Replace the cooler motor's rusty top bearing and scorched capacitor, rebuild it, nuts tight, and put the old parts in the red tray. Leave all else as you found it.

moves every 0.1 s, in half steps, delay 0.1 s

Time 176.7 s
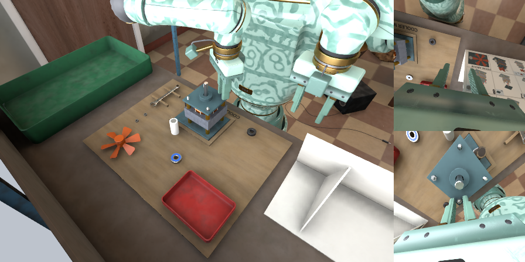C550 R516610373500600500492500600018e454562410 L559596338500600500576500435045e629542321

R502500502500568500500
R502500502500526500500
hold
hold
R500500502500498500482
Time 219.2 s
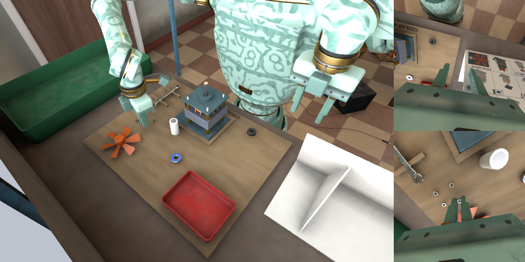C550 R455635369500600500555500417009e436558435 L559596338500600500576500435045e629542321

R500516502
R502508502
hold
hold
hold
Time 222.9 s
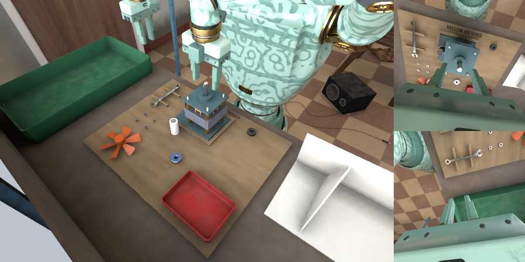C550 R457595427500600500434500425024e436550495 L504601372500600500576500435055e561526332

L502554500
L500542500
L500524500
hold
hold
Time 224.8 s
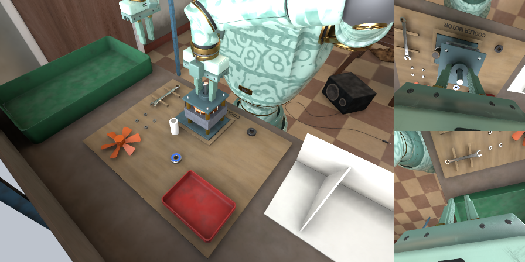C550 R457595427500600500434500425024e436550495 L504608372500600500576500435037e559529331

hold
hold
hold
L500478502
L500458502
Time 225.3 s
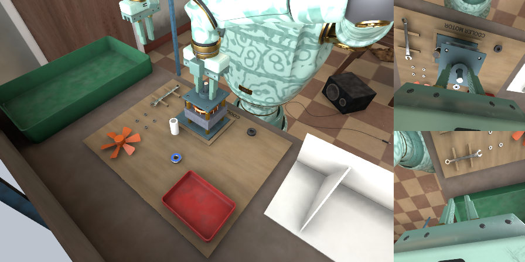C550 R457595427500600500434500425024e436550495 L504606372500600500576500435037e559528332

L502446500
L504444499
L504442499
L507448495
L520466476
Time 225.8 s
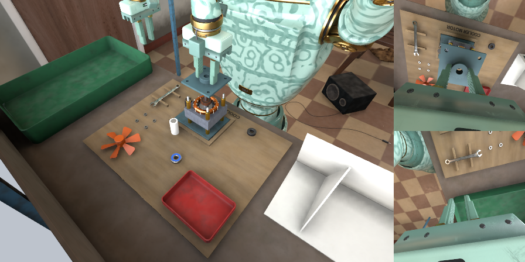C550 R457595427500600500434500425024e436550495 L505591371500600500576500435037e565521334

L535484459
L548498442
L555508433
L552534438
L544562449
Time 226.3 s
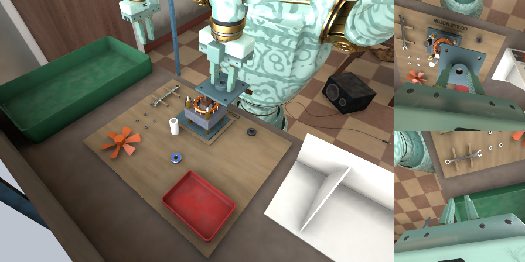C550 R457595427500600500434500425024e436550495 L516593357499600500576501435037e580525324

R500500500500502500500 L537586457
L533596459
L533600459498500500500
L532598462
L527590469
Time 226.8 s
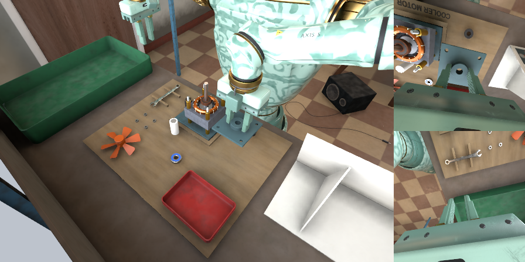C550 R457595427500600500433500426024e436550495 L525619346500600500576500435037e587541315

L522578476
L512558488
L504538497
L500524500
L500516500
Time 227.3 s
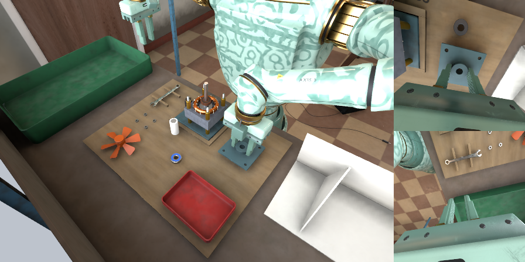C550 R457595427500600500433500426024e436550495 L528634342500600500576500435037e587551311

L502508502500498500500
hold
hold
L500500502500500500519
L500498502
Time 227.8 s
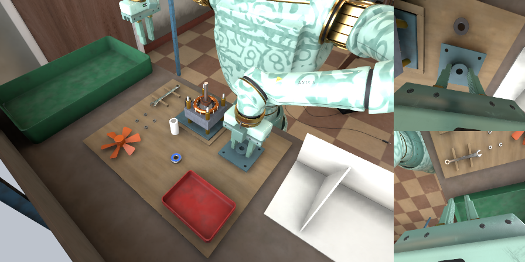C550 R457595427500600500433500426024e436550495 L528634342499600500576500435042e587551311

hold
hold
hold
R512502488495500497519 L500474500500500500491
R524504473490500492500 L498450502500502500500
R537508457487500484500 L491436516494510503500
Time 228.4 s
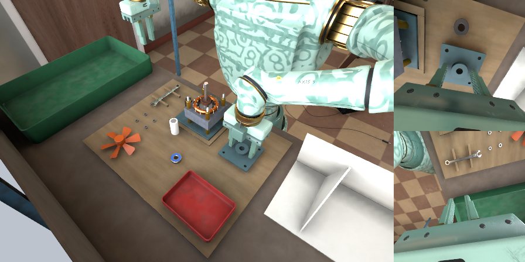C550 R459596425502600498433500426043e435550493 L528631343499600500576500435047e588548312

R548510442482500479500 L481432528491522508500
R560512426477500474500 L473438531485538517500
R570514416472500469500 L473448527480554526500
R577514409469500467500e484518456 L474458525480562532500
R576514407469500465500e487522452 L474462523482564534500
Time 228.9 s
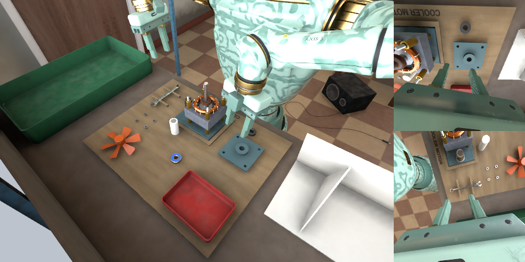C550 R474599406523595480433500426043e431553482 L522615349482598490550500414047e589541314

R575512409469500467500e488528445 L474464525487564537500
R571510414469500467500e489534449 L475464527493564538500
R563508423472500471500 L477462529497564539500
R552508438478500478500 L479462530501564538500
R537504457485500484500 L480462532505564540500
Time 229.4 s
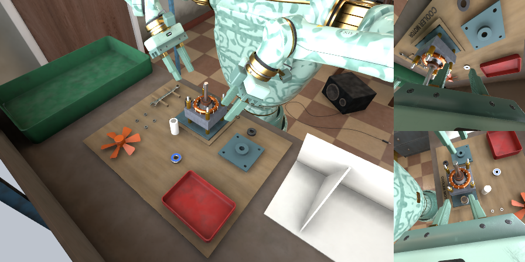C550 R492602384547577458433500425043e429560468 L515605357447584504493500400047e603553311

R523502471490500488500 L482462534511564539500
R512500486493500493500 L486464535514562534500
L488466533516556530500
L490472524515544524500
L495480517511530516500
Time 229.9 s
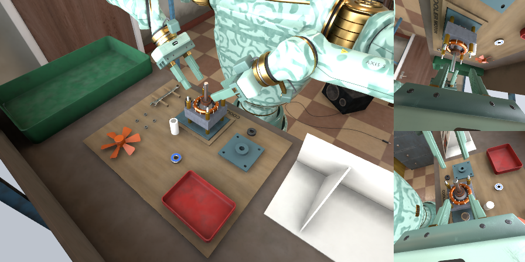C550 R496603379553571453434500425043e428563466 L511596365436562545442500419047e612565310

R500500500 L498490511506516509500
hold
hold
hold
hold
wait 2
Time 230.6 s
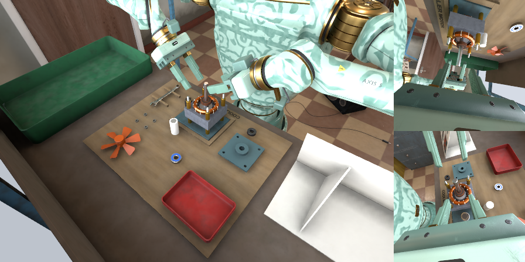C550 R496603379553571453434500425043e428563465 L510594367438557554434499425047e611568310

L500502502
hold
hold
hold
R513512492 L492504510500500498479
R523526482 L483510519
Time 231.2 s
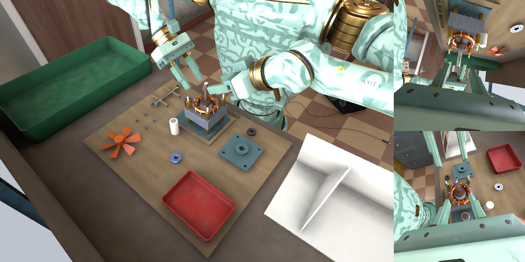C550 R497604378553571453434500425043e428563464 L510595368438557554434500425047e610568310

R526536477 L478516522
R528536476 L478518522
R527532479 L479518520
R521526482 L484514515
R512514490 L492508510
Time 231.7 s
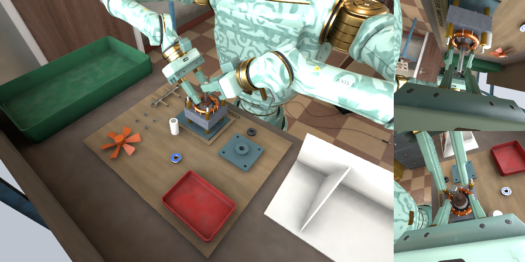C550 R503613372553571453434500425043e429567453 L504599373439558554434500425026e601569309

hold
hold
hold
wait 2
R500500502500500500460 L500498500500500500474
R500500502500500500460
